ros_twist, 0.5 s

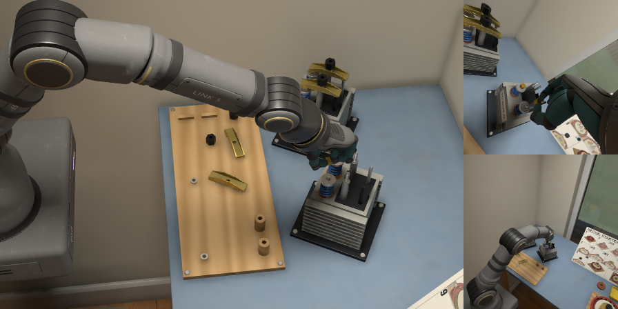R 602 -13 168, 0 0 -100, 98 19 0, 2, tips 14 28 90, 16 47 91, 6 37 56. Base. Camera 355 -720 1071, 8 64 -77, 99 -12 0

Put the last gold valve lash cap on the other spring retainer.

twist: {linear: {x: 0.007, y: 0.003, z: -0.015}, angular: {x: 0.00, y: -0.02, z: 0.53}}
gripper: {position: 0.000}
thumb: {thumb_x: 0.000, thumb_y: -0.004, thumb_z: 0.000}
index: {index_x: -0.001, index_y: 0.003, index_z: 0.002}
middle: {middle_x: 0.000, middle_y: 0.000, middle_z: 0.002}
cmd_vel: {linear: {x: 0.000, y: 0.000}, angular: {z: 0.000}}
